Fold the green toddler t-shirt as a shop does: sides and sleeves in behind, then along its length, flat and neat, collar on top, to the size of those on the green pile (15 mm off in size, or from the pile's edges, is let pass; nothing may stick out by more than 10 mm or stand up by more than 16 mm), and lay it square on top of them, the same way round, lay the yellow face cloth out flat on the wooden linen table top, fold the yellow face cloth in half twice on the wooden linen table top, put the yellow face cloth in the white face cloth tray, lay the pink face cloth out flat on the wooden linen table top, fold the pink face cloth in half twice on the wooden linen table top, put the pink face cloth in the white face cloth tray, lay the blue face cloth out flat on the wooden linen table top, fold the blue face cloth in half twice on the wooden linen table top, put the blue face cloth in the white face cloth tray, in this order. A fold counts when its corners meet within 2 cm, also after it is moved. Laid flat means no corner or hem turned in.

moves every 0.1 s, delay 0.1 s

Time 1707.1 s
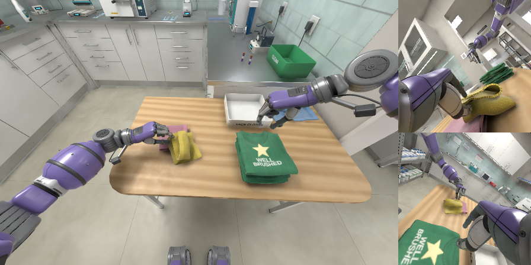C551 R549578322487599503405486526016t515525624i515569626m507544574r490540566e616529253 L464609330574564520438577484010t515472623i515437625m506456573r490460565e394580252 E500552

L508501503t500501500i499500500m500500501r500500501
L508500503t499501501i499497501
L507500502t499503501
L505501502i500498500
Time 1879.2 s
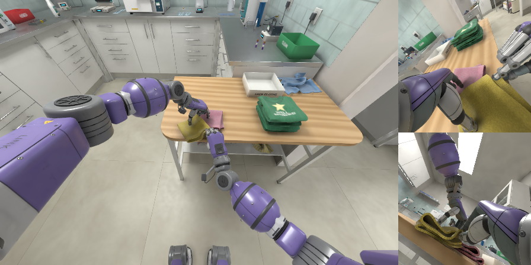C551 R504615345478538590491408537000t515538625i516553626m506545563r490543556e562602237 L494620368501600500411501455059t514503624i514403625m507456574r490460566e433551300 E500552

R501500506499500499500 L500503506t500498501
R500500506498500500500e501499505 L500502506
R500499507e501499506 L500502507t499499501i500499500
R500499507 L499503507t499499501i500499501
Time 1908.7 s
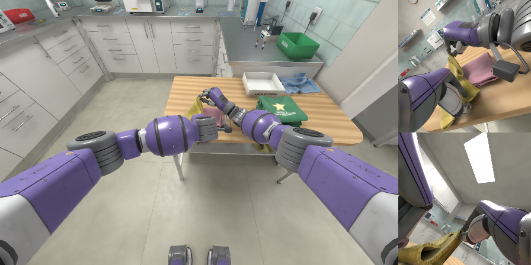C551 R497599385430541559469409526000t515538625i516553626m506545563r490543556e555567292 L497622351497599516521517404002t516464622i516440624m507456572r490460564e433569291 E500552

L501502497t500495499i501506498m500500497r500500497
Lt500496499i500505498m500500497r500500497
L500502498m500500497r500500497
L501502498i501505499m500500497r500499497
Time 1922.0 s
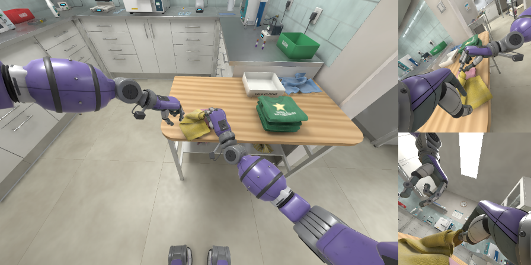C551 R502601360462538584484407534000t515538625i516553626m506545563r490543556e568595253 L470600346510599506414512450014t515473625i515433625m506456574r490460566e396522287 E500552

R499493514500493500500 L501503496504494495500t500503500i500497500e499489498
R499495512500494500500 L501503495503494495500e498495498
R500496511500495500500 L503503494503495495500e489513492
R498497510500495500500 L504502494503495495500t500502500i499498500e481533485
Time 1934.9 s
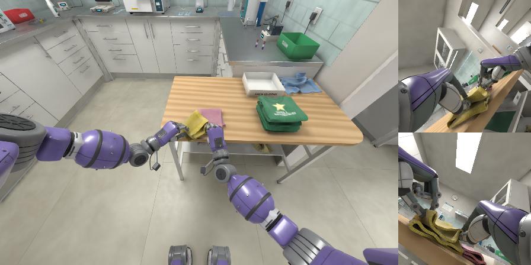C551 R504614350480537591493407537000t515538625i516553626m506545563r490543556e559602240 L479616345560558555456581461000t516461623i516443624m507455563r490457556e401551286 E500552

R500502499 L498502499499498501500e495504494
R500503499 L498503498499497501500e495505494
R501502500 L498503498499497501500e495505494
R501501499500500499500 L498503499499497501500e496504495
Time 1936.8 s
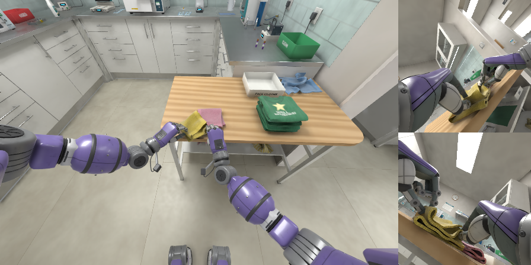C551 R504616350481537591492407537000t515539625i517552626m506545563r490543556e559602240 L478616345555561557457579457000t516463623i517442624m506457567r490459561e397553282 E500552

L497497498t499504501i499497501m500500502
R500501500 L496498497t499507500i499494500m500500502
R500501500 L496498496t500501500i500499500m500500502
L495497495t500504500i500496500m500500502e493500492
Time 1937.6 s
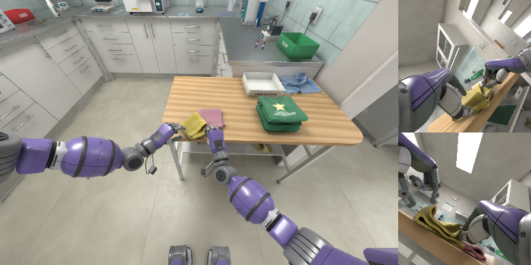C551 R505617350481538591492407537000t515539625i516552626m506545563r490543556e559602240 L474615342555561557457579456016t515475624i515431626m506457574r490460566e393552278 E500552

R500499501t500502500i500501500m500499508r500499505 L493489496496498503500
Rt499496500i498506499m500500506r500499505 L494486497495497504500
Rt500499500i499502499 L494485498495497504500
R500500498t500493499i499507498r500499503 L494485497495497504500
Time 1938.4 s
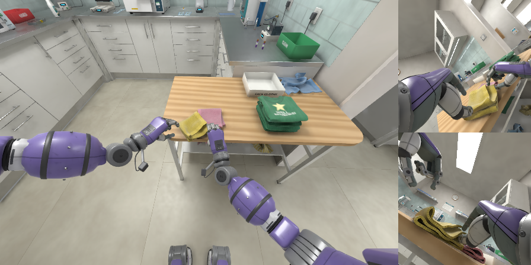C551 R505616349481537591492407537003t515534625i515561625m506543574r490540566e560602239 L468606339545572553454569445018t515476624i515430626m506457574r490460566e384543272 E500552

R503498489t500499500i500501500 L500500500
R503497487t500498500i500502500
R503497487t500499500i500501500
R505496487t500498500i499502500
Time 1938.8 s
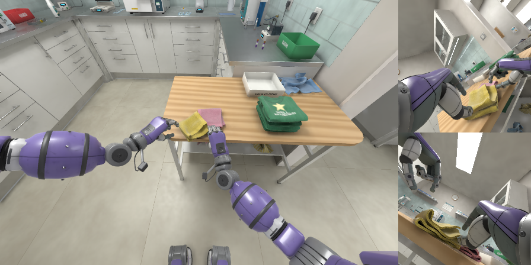C551 R506616345481538591492407537007t515531624i515563626m506543574r490540566e561602235 L468605339544572553453569445018t515476624i515430626m506457574r490460566e384542271 E500552

R508497486499499500500i500501500
R509497485498498500500i500502500
R510496485499497500500
R510496485499497500500t501499500
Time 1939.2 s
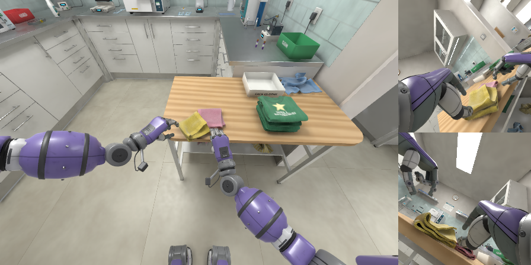C551 R509614339480539590491408538009t515529624i515564625m506543574r490540566e565601229 L468605339544572553453569445018t515476624i515430626m506457574r490460566e384542271 E500552

R510496485499497500500i500501500e518493490
R510497485499498500500t500498500e518493490
R509496486499498500500t500499500i500501500
R506498490
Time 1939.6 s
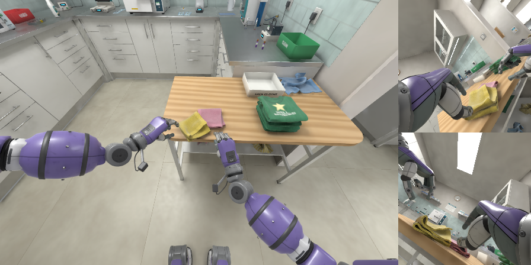C551 R513613333476540588490408539011t515528624i516565625m506543574r490540566e572599224 L468605339544572553453569445018t515476624i515430626m506457574r490460566e384543271 E500552

hold
hold
hold
R495499506499499500500 L501501506498500501500t500499500i500502500
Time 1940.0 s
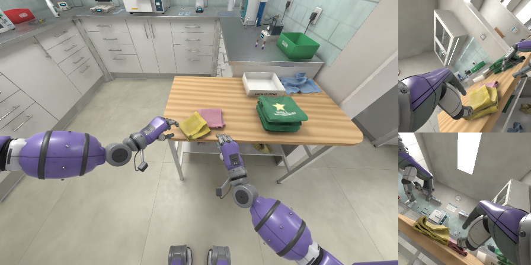C551 R514612330475541588489409539012t515527624i516566625m506543574r490540566e575598222 L468605339544572553453569445018t515476624i515430626m506457574r490460566e384542271 E500552

R490499512498499499500 L502501511496499503500t500494499i500506499m500500498r500500499
R487499516498499499500 L502500514495499504500t500498500i500502500m500499500r500501500
R487499516498498499500t500501500 L502501513495499504500t500499500i500502500r500501500
R487498516498498499500 L502501513495499504500t500496499i500505499m500500499r500500499
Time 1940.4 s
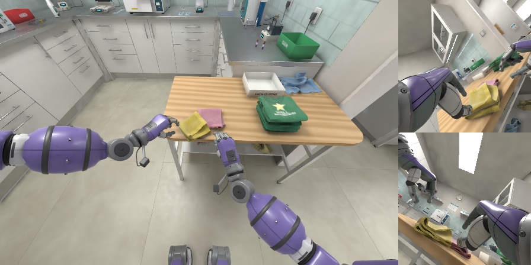C551 R511612334475543587488410541012t515527624i516566625m506543574r490540566e571599224 L469606342541576550452565441012t516472624i515434625m506457573r490460566e385541273 E500552

R487499516497499499500 L503501512495499504500t500497500i500504500m500500501r500499500
R487499515497499499500 L503501513495499504500i500504500
R487498515 L502501513495499504500t499498501i500503501m500500501r500500501
R491498515499499500500 L502501513495500504500t499497500i500503500
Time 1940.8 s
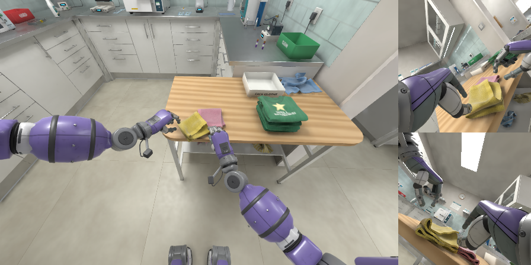C551 R505612341473546585486411544011t515528624i516566625m506543574r490540566e563602230 L470607348536582544449557436008t516470624i516438625m506456574r490459566e389538279 E500552

R494500513 L502501513495499504500t499496500i500504500
R496500512 L503501513495499504500t500496500
R496500512 L502501513495499505500t500496500i500503500
R497500513 L502505511495500504500t500498500i500501500
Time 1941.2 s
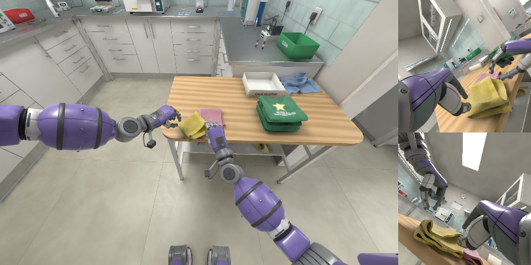C551 R502611346473547584486412545011t515528624i516566625m506543574r490540566e561602234 L470607352532586539447551432003t515466624i516442626m506456574r490460566e392535283 E500552

R496500513 L503508509496500504500t501497499i501505499m500500499r500500499
R496499513 L504511508496500503500t500499500i500502500m499500500r500500499
R497499512t500501500i500499500 L504510507496500503500t500497500i501505500r500500501
R498499510 L504511507496500503500m500500501r500500501
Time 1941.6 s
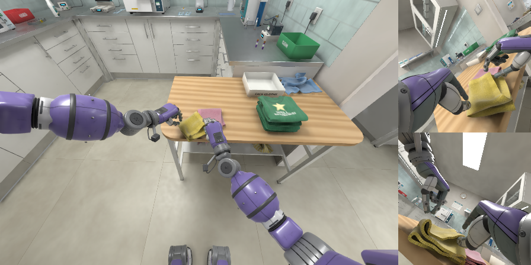C551 R501611351473547584486412545011t515528624i516566625m506543574r490540566e559602238 L471610356527590534444543429000t515463624i516445625m506456574r490460566e397532287 E500552

R497499507 L503509507497500503500t500496501i501504500
R497498506 L502508505498500502500i500502500
R498498506t500502500i500498500 L501506502t500495500i500502499
Rt500504499i500496499r500500499 L500506500t500493499i501505498
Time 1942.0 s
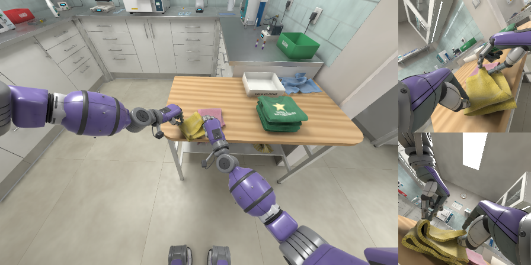C551 R500611355473547584486412545010t515529624i516565625m506543574r490540566e557602241 L472614358524593529443538427000t515461625i517448626m506456575r490460566e402532291 E500552

R500501501t500508498i500492498m500500497r500500497 L500506499t500493499
R501502499t501510497i501490497 L500506499t500494499i500505499
R501502499i501493498m500500497r500500497 L500506500t501490497i501509497m500500498r500500498e503502502
R501502499m500500497r500500497e504499502 L500505501t501485495i502513495m500500497r500500497e503502502
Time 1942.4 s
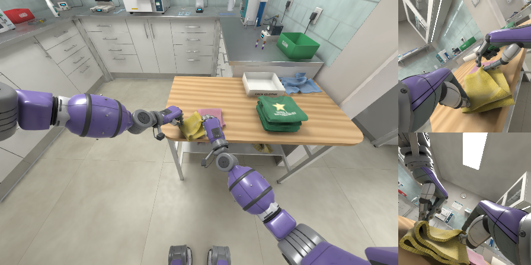C551 R500611355473547584486412545000t516536623i516557624m506543572r490540564e557602242 L473617358524593529443538427000t514461626i517450625m506456575r490460566e402534291 E500552

R500502499m500500497e504498502 L500505501m500500497r500500497
R500502500i500497499m500500497r500500497 Lm500500497r500500497
R500502499m500500497 Lm500500497r500500497
Rt500503499m500500497r500501497 L500501499m500500497r500500497
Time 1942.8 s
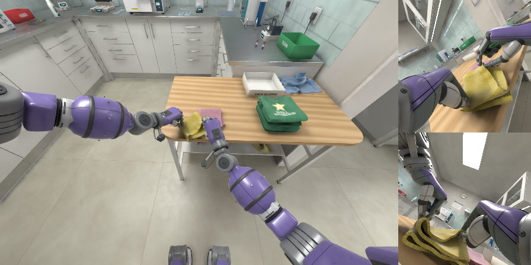C551 R500612355473547584486412545000t516538622i516555623m506543569r490540561e558601243 L472618359524593530443538427000t514459625i517450625m506456571r490460563e403535291 E500552

R500501499m500500497r500501497 Lm500500497r500500497
R500501500m500500497 L500501500m500500497r500499497
Rr500501498 Lt502487495m500500497r500499497
Rm500501498 Lm500500497
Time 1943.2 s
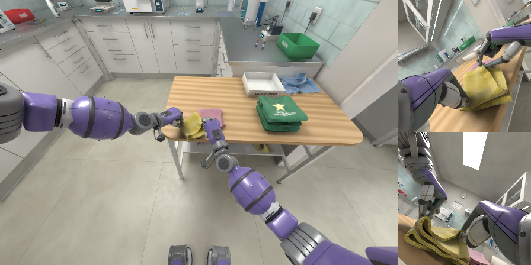C551 R500612355473547584486412545000t516538622i516555623m506544565r490541557e558601243 L472619358524593530443538427000t514459625i517450625m506456567r490459559e403535291 E500552

Rr500502499 Lm500500497r500499498
Rm500501499 Lm500499498
Lm500499498r500499499
Lr500499499
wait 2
R501500498 Li502513495
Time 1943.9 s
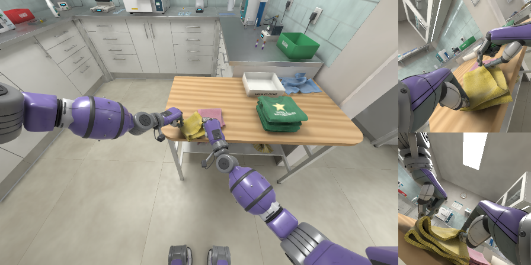C551 R500612355473547584486412545000t516538622i516555623m507545563r490543555e558601243 L473619358524593529443538427000t514459625i517450625m506455563r490457555e403536291 E500552

R502499496501501500500
R503499495502502500500
R503499495502502500500
R503499495501502500500
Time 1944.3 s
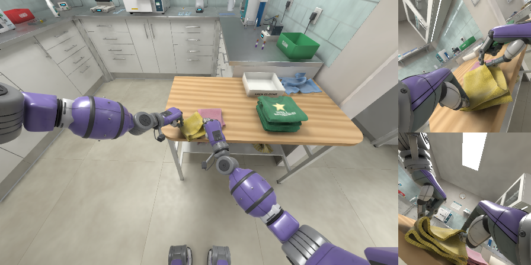C551 R501612353474545585487411543000t516538622i516555623m507545563r490543555e559602242 L473619358524593529443538427000t514459625i517450625m506455562r490457555e403536291 E500552

R503499496501502501500
R502501496502502501500
R502503496
R503504496502501500500
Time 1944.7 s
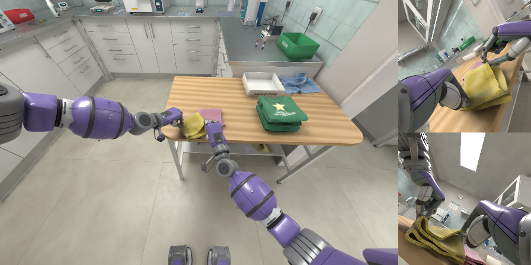C551 R502612352476543587488410542000t516538622i516555623m507545563r490543555e559602240 L473619358524593529443538427000t514459625i517450625m506455562r490457555e403536291 E500552

R503503496502502500500
R502503496
R502504497501501501500
R503505497502501501500
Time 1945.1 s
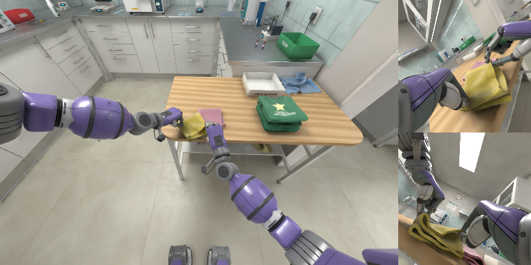C551 R503613350478542588489409540000t516539622i516555623m507545563r490543555e560602239 L473619358524593529443538427000t514459625i517450625m506455562r490457555e403536291 E500552

R503505498
R502504499502500500500
R501504499503500501500
hold
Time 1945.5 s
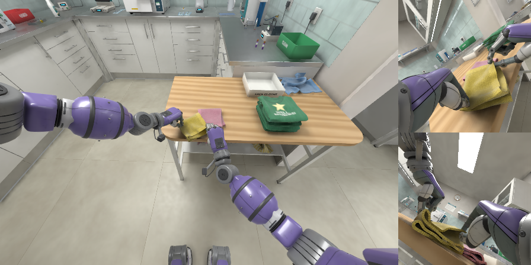C551 R504615349478539590490408537000t516539622i516555623m507545563r490543555e561601240 L473619358524593529443538427000t514459625i517450625m506455562r490457555e403536291 E500552

R500501500
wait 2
R500501499t500507498i501494498r500499501 Lt503483494i503517493m500500501r500500501
R500502499t502517494i503483493m500500502r500499502 Lt504472488i505527486m500500502r500500502
R501503498t504528486i506473485m500500501r500499501 Lt506461479i508537476
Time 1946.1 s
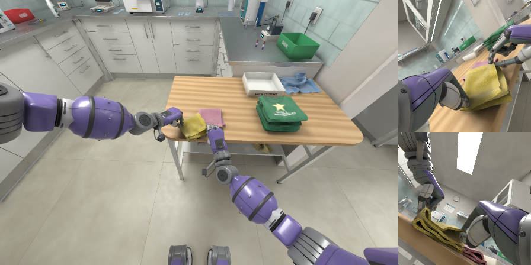C551 R504615349478537590491407536000t516539622i516555623m507545563r490543556e561601240 L473619358524593529443538427000t514459625i517450625m506455563r490457556e403536291 E500552

R501503498t504529485i506472484 Li508537475m501500500r499500500
Rm500500499r500501499 Lt508461479m500500499r500500499
R500499499t503526487i505473486 Li507531478
Rt503522490i505477489 Lt511475486i504518486
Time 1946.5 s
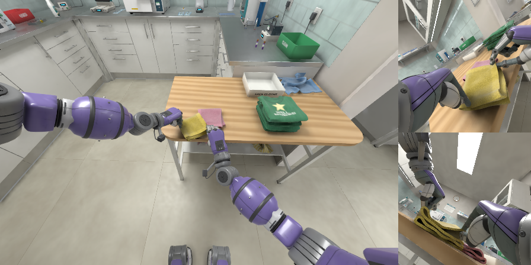C551 R504616348478537590491407536000t516541622i516555624m507545564r490543557e562601240 L472619358524593529443538427000t508446620i520467618m507454563r489457557e403536291 E500552

R500498500t502519492i504479491
R499498500t501514495i502485494m500500502r500499502
R499498499t500502500i501497499m500500504r500497506 Lm500501499
R500499497t499493502i499505501m500498508r500498506
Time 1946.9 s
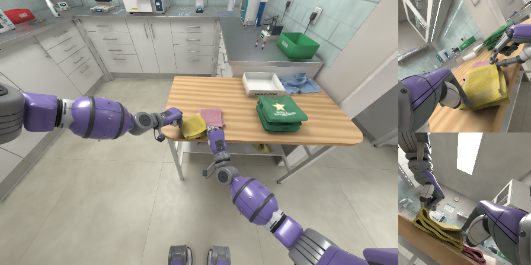C551 R504616348478537590491407536000t516540622i516555624m507545563r490543556e562601240 L473619358524593529443538427000t508446619i520467617m506454563r490457556e403536291 E500552

R502500494t499492502i499506501m500499509r500499506
R502501493t500490501i499507501r500499505
R502501493t500495501i499504501m500500502
R502500491t500498500i500502500m499500501
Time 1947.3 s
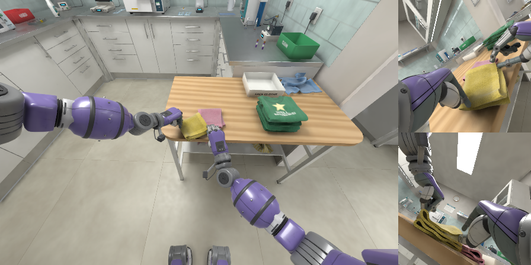C551 R505615346478537590491407536005t515533624i515561625m507543573r490541564e562601238 L473619358524593529443538427000t508446619i520467617m506454563r490457556e403536291 E500552

R503499489t500499500i500502500
R503498488
R503498488t500498500 L500499500
R505497487499499500500t500499500 L500495500
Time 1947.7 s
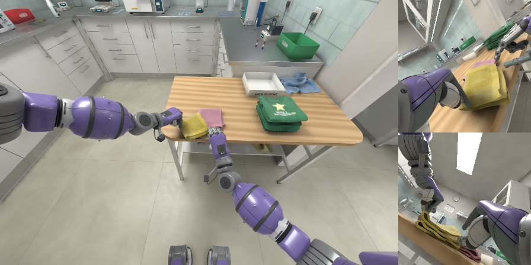C551 R506615342478537590491407536008t515530624i515564625m506543574r490540566e564601234 L473619358524593529443538427000t508446619i520467617m506454563r490457556e403536291 E500552

R508497486t500499500i500501500 L500490500
R510496486499499499500 L500486500t511476486
R510496487499499499500t500499500i499502500e515495489 L500486500
R509496487 L500486500
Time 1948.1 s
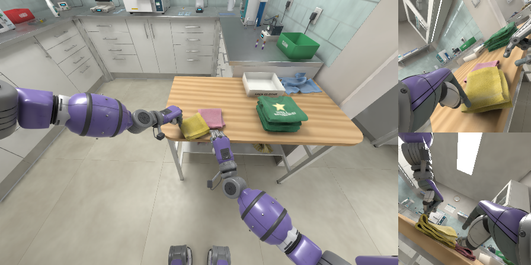C551 R509614336477539589490408537010t515529624i516564625m506543574r490540566e569600227 L472614358524593530443538427000t508445619i520467617m506454563r490457556e402531291 E500552

R509497487499499500500t500499500 L500487500
R509497486498499500500i500501500 L500486500
R509496487 L500487500t507512506i497482508m500502504r500501503
R506497492499499500500 L500491500t507512505m500503507r500502506
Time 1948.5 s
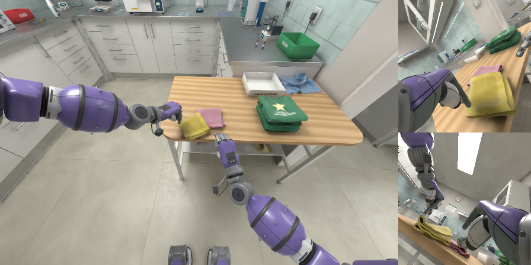C551 R512613331476541588489409539011t515528624i515565625m506543574r490540566e573598223 L473610358524593530443538427000t508445619i520467617m506454563r490457556e402527291 E500552

R502499497500499500500 Lt507511504i498485506m500502508r500502507
Lt507507502m500501507r500501506
Lt506502501i500494503m500500503r500500502
Lt506503501i500493503m500500499r500500499
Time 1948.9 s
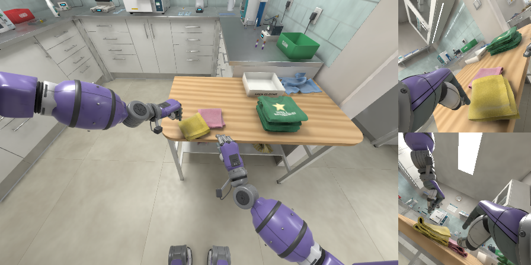C551 R514612329475541588489409540012t515528624i515566625m506543574r490540566e575597222 L473607358524593529443538427000t508451621i519459621m506456571r490459563e402525291 E500552

L503499501499501501500t505506502i500491504m500500499r500500499
L505499502498502502500t505509503i500488505m500500502r500500501
L507498503498503503500t504517503i499480505m500500503r500500503
L507498502497503503500t504509502i500488504
